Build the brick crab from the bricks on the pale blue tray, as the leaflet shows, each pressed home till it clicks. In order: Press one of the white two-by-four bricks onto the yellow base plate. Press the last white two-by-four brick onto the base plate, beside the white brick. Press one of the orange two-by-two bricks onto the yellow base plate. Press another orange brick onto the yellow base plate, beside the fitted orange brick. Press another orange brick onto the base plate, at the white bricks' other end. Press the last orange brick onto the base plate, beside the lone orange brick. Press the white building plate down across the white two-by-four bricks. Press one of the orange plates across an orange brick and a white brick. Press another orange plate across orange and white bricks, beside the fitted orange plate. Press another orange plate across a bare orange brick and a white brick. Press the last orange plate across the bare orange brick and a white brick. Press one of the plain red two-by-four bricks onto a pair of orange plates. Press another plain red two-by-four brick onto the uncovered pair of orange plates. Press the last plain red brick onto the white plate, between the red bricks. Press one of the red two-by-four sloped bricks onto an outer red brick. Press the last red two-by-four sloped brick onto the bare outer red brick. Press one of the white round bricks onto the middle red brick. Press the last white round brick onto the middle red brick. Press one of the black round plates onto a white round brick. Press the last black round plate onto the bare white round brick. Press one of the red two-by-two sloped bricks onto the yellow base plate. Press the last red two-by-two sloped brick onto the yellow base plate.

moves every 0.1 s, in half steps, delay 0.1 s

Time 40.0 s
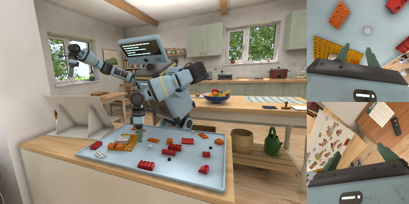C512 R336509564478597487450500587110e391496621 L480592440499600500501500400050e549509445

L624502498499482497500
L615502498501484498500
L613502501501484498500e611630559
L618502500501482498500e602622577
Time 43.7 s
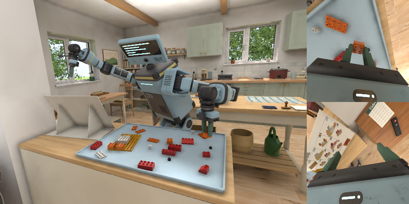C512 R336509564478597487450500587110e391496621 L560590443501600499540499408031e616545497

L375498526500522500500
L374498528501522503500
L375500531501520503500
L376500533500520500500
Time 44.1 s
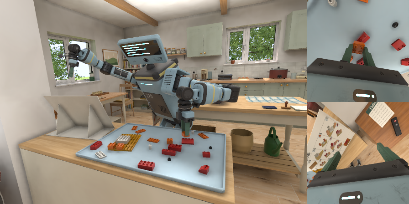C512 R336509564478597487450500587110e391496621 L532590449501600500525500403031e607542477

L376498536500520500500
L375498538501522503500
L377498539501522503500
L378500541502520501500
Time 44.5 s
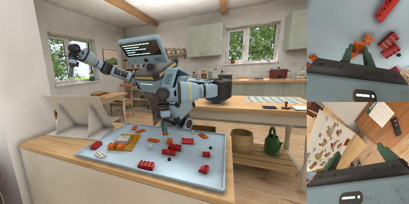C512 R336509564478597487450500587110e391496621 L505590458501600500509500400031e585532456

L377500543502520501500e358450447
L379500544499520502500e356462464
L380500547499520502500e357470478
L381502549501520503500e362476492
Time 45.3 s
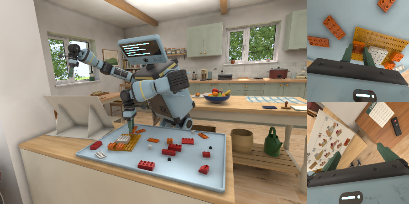C512 R335509564478597487450500587110e391496621 L459594477502600500481501402031e527517444

L487508502501502503500
hold
hold
hold
L504502500
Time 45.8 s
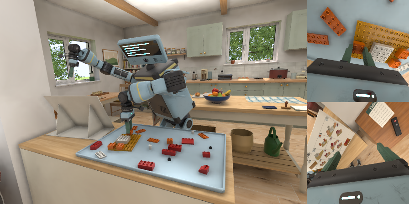C512 R336509564478597487450500587110e391496620 L456595478500600501480501402031e523518445

L506506501
L504510500
L503510499501500498500
L502506501
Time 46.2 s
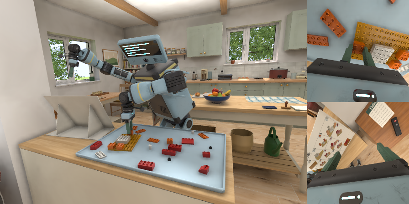C512 R336509564478597487450500587110e391496620 L457597478500600501480501402031e523519444

L501502503
L500502500
L500502496
L501506498
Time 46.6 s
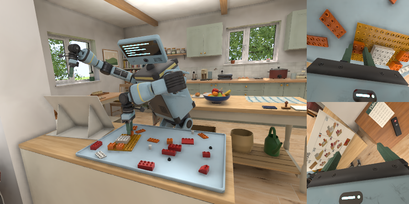C512 R336509564478597487450500587110e391496620 L457597478501600501480501402031e523519444

L500510500
L500516500
L500520500
L500516500
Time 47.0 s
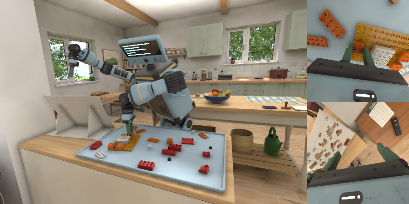C512 R336509564478597487450500587110e391496620 L457598478501600501480501402031e523519444

hold
hold
L500510500
L500506500
L500502500
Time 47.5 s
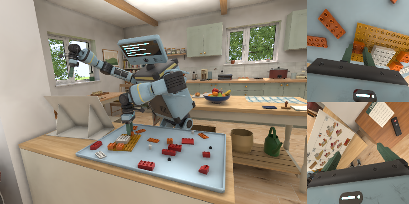C512 R336509564478597487450500587110e391496620 L457598478501600501480501402031e523519444

L500502500500500500515
L500502500500500500508
hold
hold
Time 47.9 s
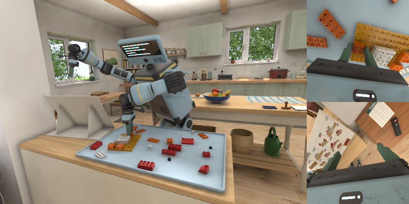C512 R335509564478597487450500587110e391496620 L457599478501600501480501402039e523519444

L500498500
L500488500
L505476498
L522468489e532492495
L545468479500498500500e561496492
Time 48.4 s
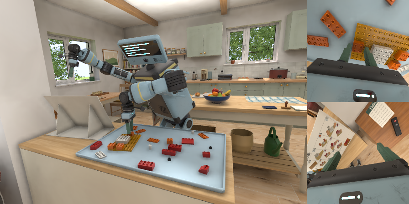C512 R335509564478597487450500587110e391496620 L458595477501600501480501402039e524518444

L577482462500496500500e593506491
L603494448500496500511e624516496
L618500441500496500500e646526508
L622500438498496499500
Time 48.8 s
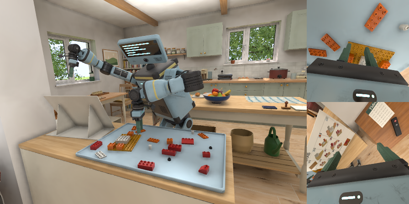C512 R335509564478597487450500587110e391496621 L476591468500600501482501402048e544519443

L623502439498496499500
L621504440
L611510446501496498500
L595516453
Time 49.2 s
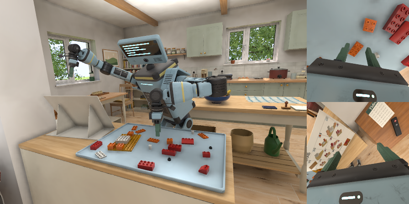C512 R336509564478597487450500587110e391496621 L503592455500600500485500401050e577528451

L563516468498498499500
L532512483
L513506493
hold
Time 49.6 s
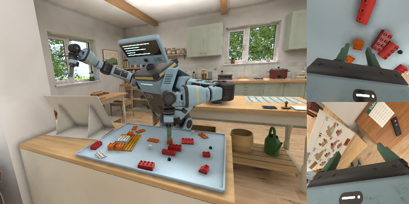C512 R336509564478597487450500587110e391496621 L515595449500600500486500401050e591535460

hold
hold
L498512499
L498522499
L498524499
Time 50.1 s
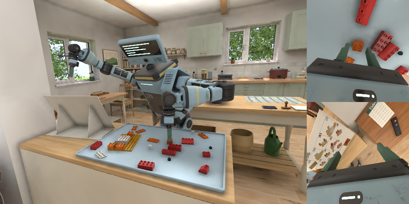C512 R336509564478597487450500587110e391496620 L515596449500600500486500401050e591535460

L500522500500498500492
L500514500
L500508500500500500460
L500502500500500500460
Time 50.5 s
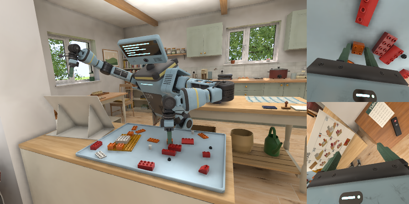C512 R336509564478597487450500587110e391496620 L515600449500600500487500401035e590535460

L500500500500500500469
hold
hold
L497490501
L495478502
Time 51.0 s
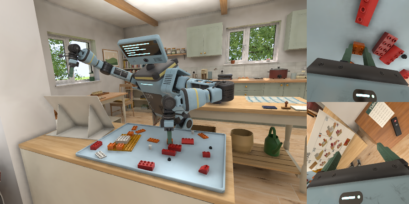C512 R336509564478597487450500587110e391496620 L515600449500600500487500401031e590535460

L479462509
L458450519500502500500
L431458531
L406476540501502498500
